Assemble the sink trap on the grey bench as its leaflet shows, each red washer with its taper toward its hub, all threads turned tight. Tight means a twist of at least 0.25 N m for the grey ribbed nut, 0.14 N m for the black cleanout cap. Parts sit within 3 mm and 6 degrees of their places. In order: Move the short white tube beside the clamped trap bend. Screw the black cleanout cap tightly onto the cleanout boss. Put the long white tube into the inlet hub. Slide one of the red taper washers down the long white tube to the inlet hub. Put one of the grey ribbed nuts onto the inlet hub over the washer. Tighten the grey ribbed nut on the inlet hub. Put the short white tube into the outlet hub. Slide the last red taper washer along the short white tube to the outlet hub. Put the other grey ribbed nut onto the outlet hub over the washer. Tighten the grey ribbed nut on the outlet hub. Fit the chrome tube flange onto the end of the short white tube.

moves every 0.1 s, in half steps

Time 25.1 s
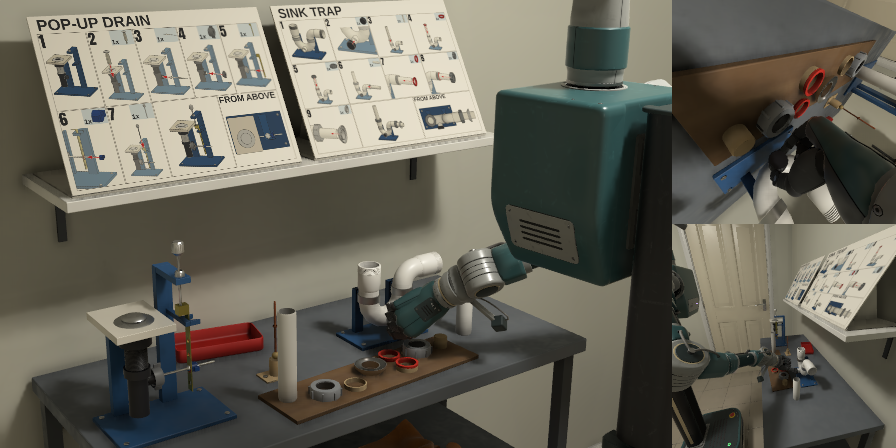C516 R534670678464537586430551449016t515525624i515567625m507545565r490542559l479541553e639602640

hold
R498500500t501509498i501492498r499500499l500501499
Rt501511498i502490498m500500499r499500498
Rt501512497i502489497m500500498l500501498
R498500500500500502500t501514497i502487497r500501498
R500500502494500509500t501516496i502486496l500500499
R502498502485500519500
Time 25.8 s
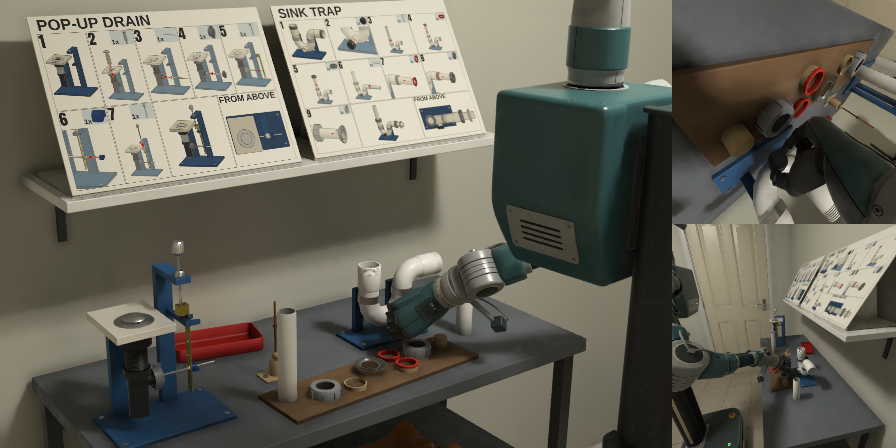C516 R534670678464537586430550449015t515525624i515566625m507545564r490543556l478542551e640603640

R502498502483500526500t501515496m500501499
R502498502483500528500
R500498502481500526500
R500498502481500526500
R500498502481500526500
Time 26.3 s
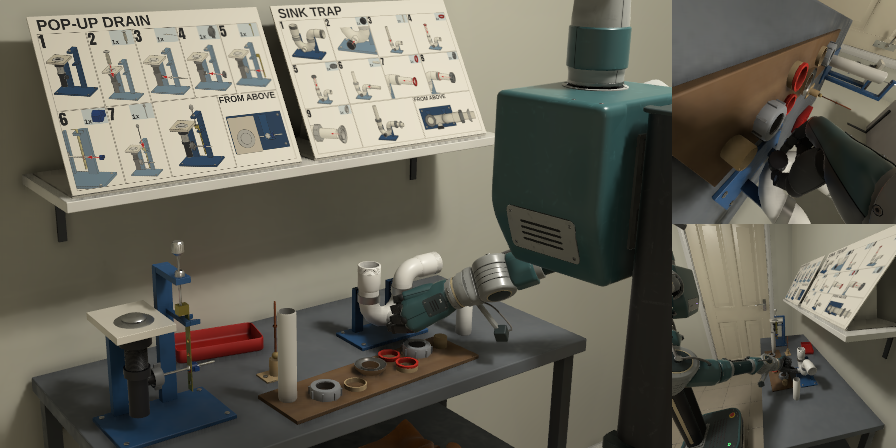C516 R534670678454541579421522443015t514525624i515566625m507546563r490543556l478542551e644606635

R502498500483500526500
R503498495489500518500
R506500491
Rt503513497i501489497
Rt504515497i502487497
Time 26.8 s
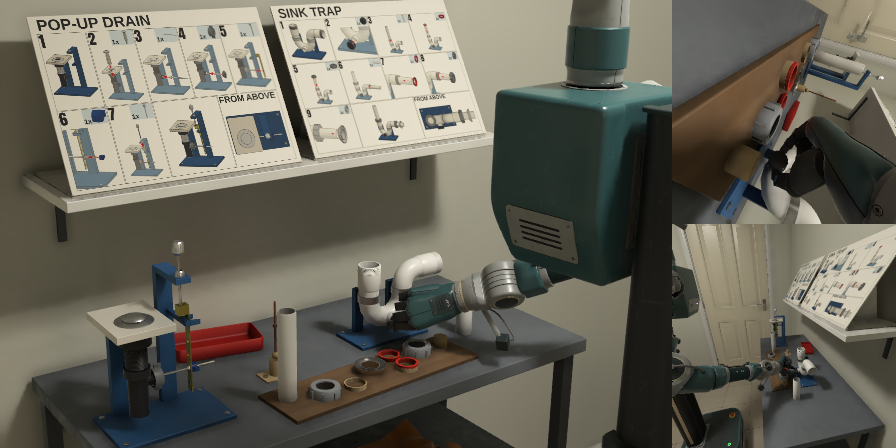C516 R535670678449541575419508441015t514526624i515566625m507546563r490543556l478542551e646609631

Rt504515496i502486496
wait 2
Rt502508498i501493498
R501500494t500500501i501500500
R499500496t500499500i500501500
Rt500499500i500501500
Rt501499499i500502500
